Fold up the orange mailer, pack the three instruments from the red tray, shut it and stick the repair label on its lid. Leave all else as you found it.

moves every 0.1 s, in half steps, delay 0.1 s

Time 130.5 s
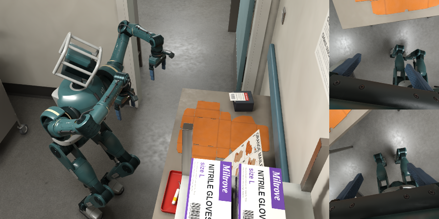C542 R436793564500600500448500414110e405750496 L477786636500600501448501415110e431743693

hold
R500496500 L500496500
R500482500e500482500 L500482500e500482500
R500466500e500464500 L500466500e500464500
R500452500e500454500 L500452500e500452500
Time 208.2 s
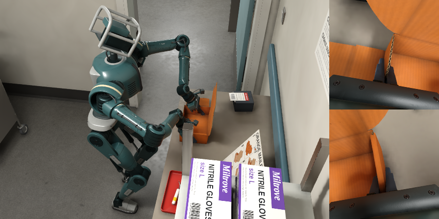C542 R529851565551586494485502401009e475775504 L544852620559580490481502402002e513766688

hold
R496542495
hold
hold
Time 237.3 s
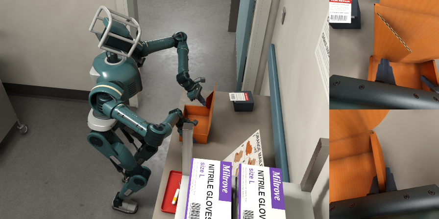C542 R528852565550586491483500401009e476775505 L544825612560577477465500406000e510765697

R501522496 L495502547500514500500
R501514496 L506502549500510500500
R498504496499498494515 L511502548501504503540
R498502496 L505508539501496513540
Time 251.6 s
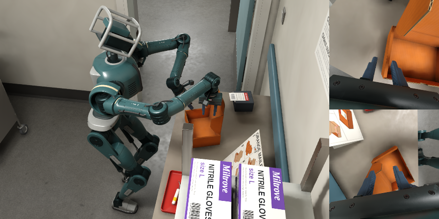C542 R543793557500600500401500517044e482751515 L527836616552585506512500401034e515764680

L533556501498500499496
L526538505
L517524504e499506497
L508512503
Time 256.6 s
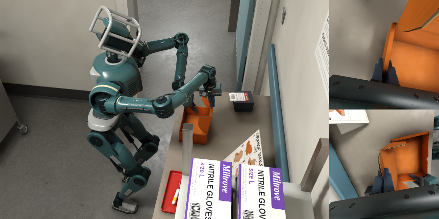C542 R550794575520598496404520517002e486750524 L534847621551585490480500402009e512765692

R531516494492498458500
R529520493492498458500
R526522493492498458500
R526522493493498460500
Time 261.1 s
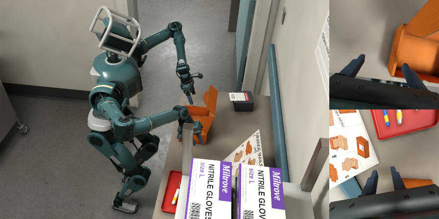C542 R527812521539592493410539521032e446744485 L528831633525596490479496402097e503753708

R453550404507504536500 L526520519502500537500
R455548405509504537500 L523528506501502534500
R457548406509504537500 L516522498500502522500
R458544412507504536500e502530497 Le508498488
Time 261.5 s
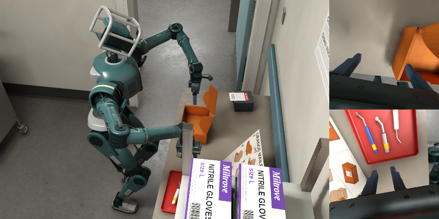C542 R518823501513599498404513525032e440750481 L533836637499600491480491402110e504756707

R470526444504502522500
hold
R499500497
R502500501497500501500
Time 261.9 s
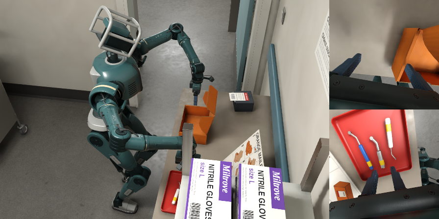C542 R513828492500600501404500527032e440755480 L534836636498600491480491403110e505755705

hold
R500500500
R501506498
R503538488
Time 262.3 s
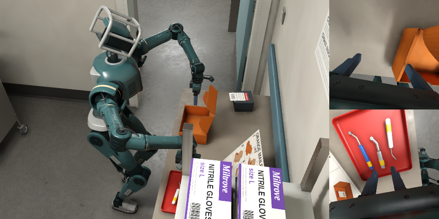C542 R513828491500600500404500527032e441755480 L534836637499600491480491402110e505755705

R507574478
R507596478500498500500
R504596486
R502572494
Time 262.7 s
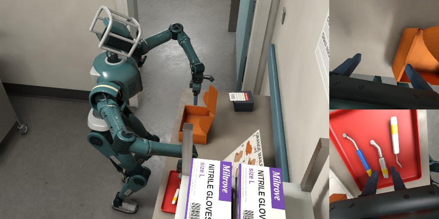C542 R514843488499600500403499526032e444759481 L534836636499600491480491402110e505755705

R501544498
R503524499
R500518500
R500510500
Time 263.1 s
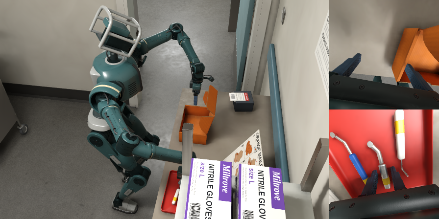C542 R515852488500600500403500526032e447764482 L534836637499600491480491402110e505755705

hold
hold
R500500500500500500496
hold
R500500500500500500496
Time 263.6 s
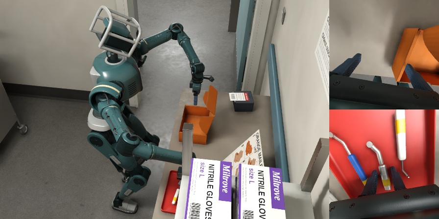C542 R515853488500600500403500526030e447764482 L534836637499600491480491402110e505755705

R500500500500500500496
R500500500500500500496
R500500500500500500496
R500500500500500500496
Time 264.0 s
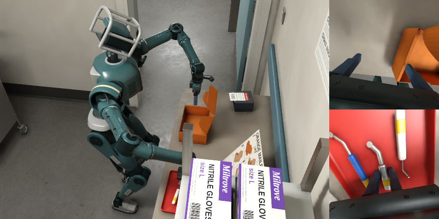C542 R515853488500600500403500526022e447764482 L534836637499600491480491402110e505755705

R500500500500500500496
R500500500500500500496
hold
R500500500500500500496
hold
R500500500500500500505
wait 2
R500456500e492478497
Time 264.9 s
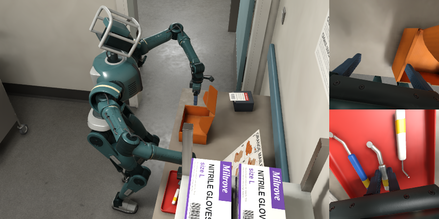C542 R515853488500600500403500526017e447764482 L534836637499600491480491402110e505755705

R499414502e478460493
R501392510
R499400523
R499422552499500497500
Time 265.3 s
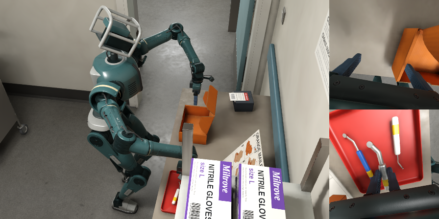C542 R514839488500600500403500526017e444758481 L534836637499600491480491402110e505755705

R498446578499498494500
R496472596498498492500
R496488603498498492500e512482508
R495496608498496492500
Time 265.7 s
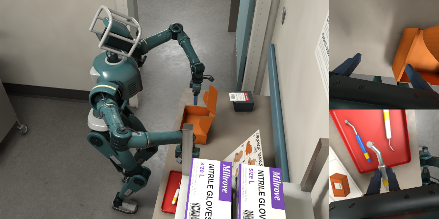C542 R514827503504600499403504525017e442754481 L534836637499600491480491402110e505755705

R495496608498496492500
R497496606500498493500
R497498606500498493500
R497498606498498492500e552482530
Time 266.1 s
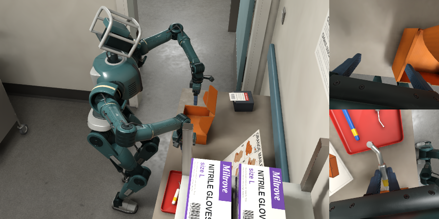C542 R512826525510599497403510523017e448751484 L534836637499600491480491402110e505756706

R497498606498498492500e558478539
R497498606498496492500
R499498605498496492500
R505498607499498490500
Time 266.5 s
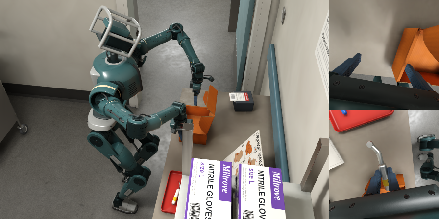C542 R511826547516599496404516521017e460747492 L534836637499600491480491402110e505755705

R514498605501498491500
R519500604500498493500e568492579
R526500602498498492500e565492587
R532500600497496491500e560498590
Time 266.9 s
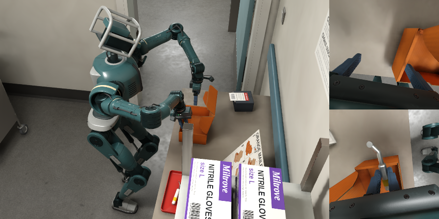C542 R513826569522598496404522519017e474746506 L534836636499600491480491402110e505755705

R537504599498496492500e553506590
R544516592499496490500
R551532582499498490500
R555554554
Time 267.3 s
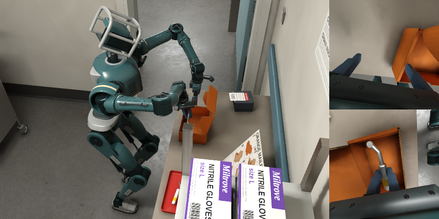C542 R521827590528596495405528517017e486747525 L534836637499600491480491402110e505755705

R558574524
R559586501
R554586491
R536566490
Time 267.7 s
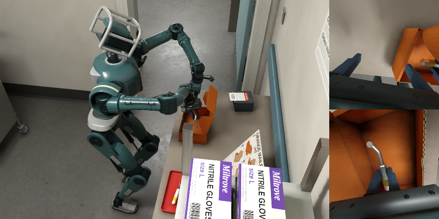C542 R534843598530595495406530516017e491761537 L534836637499600492480491402109e505756705

R513546487
R501528496
R498518496492500502511
R499514497
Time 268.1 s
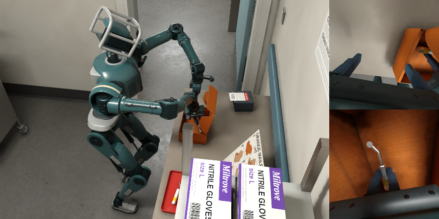C542 R537850597531595498406531517017e491765537 L534837637498600492480491402109e505756706

hold
hold
hold
R497502498
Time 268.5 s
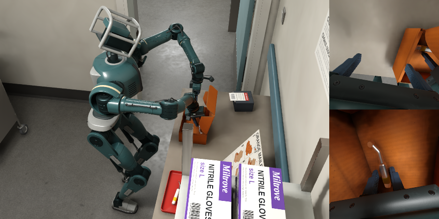C542 R537852597531595498406531517028e492766537 L534836637498600491480491402110e505756706

L501498496500500500500
hold
hold
R496488499 L504496512
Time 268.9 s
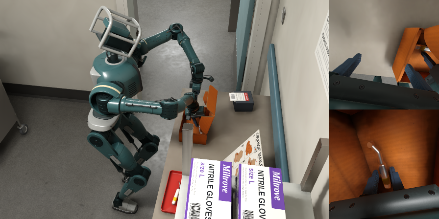C542 R537852597530595497406530517028e492766538 L533836637498600491480491403110e505756706

R491470499 L508494527
R476440503 L510494536
R459418504e491434482 L507496533
R448408499 L504496522
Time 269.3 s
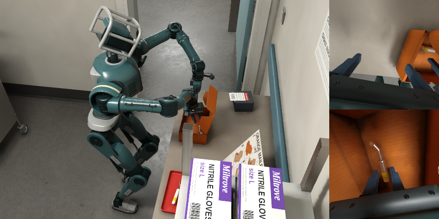C542 R534843598530595495406530516028e491761537 L535835642498600491480491403110e503756709

R444412487
R448430456501502503500
R452452427503504507500
R458476407503506509500
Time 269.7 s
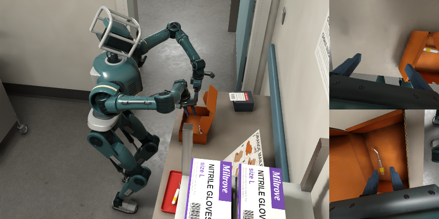C542 R523827592530595495406530517028e487748529 L535835644498600491480491402110e501756711

R463492396501506510500
R467500391501504510500e443494409
R470500393502504508504e436496412
R472502395502506508500e432500418
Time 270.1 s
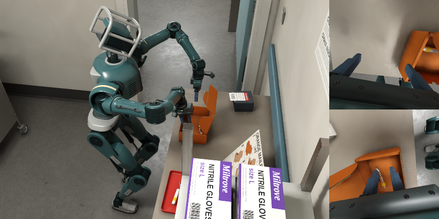C542 R516825571524597496405524520028e477746510 L535835644498600491480491402110e501756711

R473504393502506508500
R476502392502504508500
R477502393502504508500
R479504395502504508500
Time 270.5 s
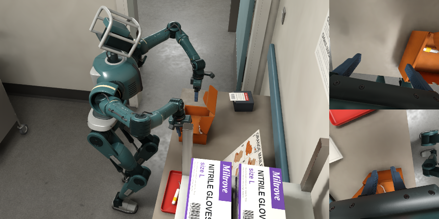C542 R510825548518598497405518524032e462747493 L535835644498600491480491402110e501756711

R482504394502506508500e423514453
R483504392502506508500e426510463
R483502392502504508500
R482504394502504508500
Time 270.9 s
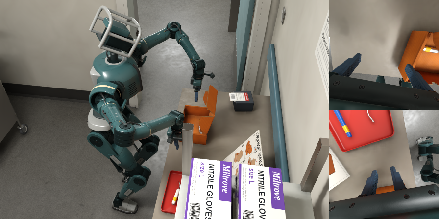C542 R507826526512599498405513528032e445750483 L535835644498600491480491402110e501756711

R482504394500506507500
R482504394500506507500
R483504392502504508500
R485504393502504508500
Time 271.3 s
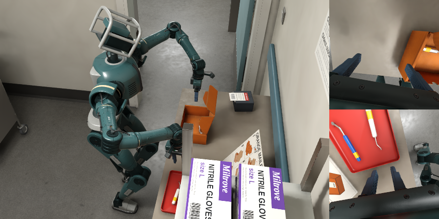C542 R503827504507600499405507531032e432755478 L535835644498600491480491402110e501756711

R483504392502504508500
R482504394500504507500
R483504402500504507500
R489502437
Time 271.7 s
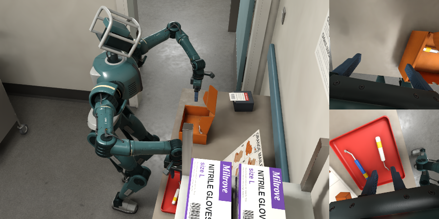C542 R500827481501600500406501534032e426758476 L535835644498600491480491402110e501756711

R497500476499502502500
hold
hold
R502500501500500500500
